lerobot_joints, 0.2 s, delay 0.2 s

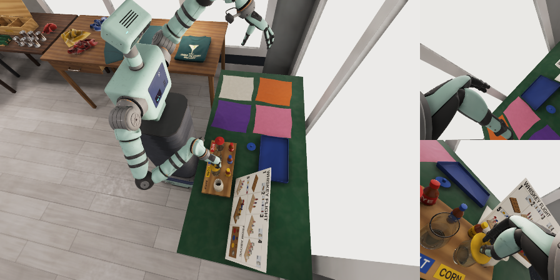R joints 11 40 -32 123 39 -102 86, 396 -228 138, 1 -5 -100, 99 -15 2, 6, tips 12 29 105, 17 46 104, 3 48 106. L joints 127 50 -80 75 130 -108 88, 508 91 660, 0 0 -100, -100 0 0, 81, tips 13 10 103, 18 -89 104, 3 -90 105. Torso joints 358. Base. Camera 515 -602 1129, -16 46 -87, 97 22 -6
{"right_j1.pos": 11.2, "right_j2.pos": 39.9, "right_j3.pos": -32.1, "right_j4.pos": 123.4, "right_j5.pos": 38.7, "right_j6.pos": -101.7, "right_j7.pos": 85.8, "right_grip.pos": 7, "right_thumb_x.pos": 11.9, "right_thumb_y.pos": 28.5, "right_thumb_z.pos": 104.6, "right_index_x.pos": 17.4, "right_index_y.pos": 45.9, "right_index_z.pos": 104.5, "right_middle_x.pos": 2.9, "right_middle_y.pos": 47.7, "right_middle_z.pos": 106.2, "left_j1.pos": 127.3, "left_j2.pos": 50.4, "left_j3.pos": -79.9, "left_j4.pos": 75.4, "left_j5.pos": 129.8, "left_j6.pos": -107.6, "left_j7.pos": 87.6, "left_grip.pos": 100, "left_thumb_x.pos": 12.7, "left_thumb_y.pos": 10.3, "left_thumb_z.pos": 103.3, "left_index_x.pos": 17.8, "left_index_y.pos": -89.1, "left_index_z.pos": 104.3, "left_middle_x.pos": 3.4, "left_middle_y.pos": -89.5, "left_middle_z.pos": 105.2, "t1.pos": 358.4, "forward.pos": 0.0, "left.pos": 0.0, "turn_left.pos": 0.0}

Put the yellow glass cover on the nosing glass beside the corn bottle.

{"right_j1.pos": 11.1, "right_j2.pos": 39.9, "right_j3.pos": -32.2, "right_j4.pos": 123.2, "right_j5.pos": 38.3, "right_j6.pos": -101.1, "right_j7.pos": 85.7, "right_grip.pos": 0, "right_thumb_x.pos": 11.9, "right_thumb_y.pos": 39.3, "right_thumb_z.pos": 101.4, "right_index_x.pos": 16.9, "right_index_y.pos": 42.2, "right_index_z.pos": 103.1, "right_middle_x.pos": 3.6, "right_middle_y.pos": 40.5, "right_middle_z.pos": 103.0, "left_j1.pos": 127.3, "left_j2.pos": 50.4, "left_j3.pos": -79.9, "left_j4.pos": 75.4, "left_j5.pos": 129.8, "left_j6.pos": -107.6, "left_j7.pos": 87.6, "left_grip.pos": 100, "left_thumb_x.pos": 12.7, "left_thumb_y.pos": 10.3, "left_thumb_z.pos": 103.3, "left_index_x.pos": 17.8, "left_index_y.pos": -89.1, "left_index_z.pos": 104.3, "left_middle_x.pos": 3.4, "left_middle_y.pos": -89.6, "left_middle_z.pos": 105.2, "t1.pos": 358.4, "forward.pos": 0.1, "left.pos": 0.1, "turn_left.pos": 0.0}
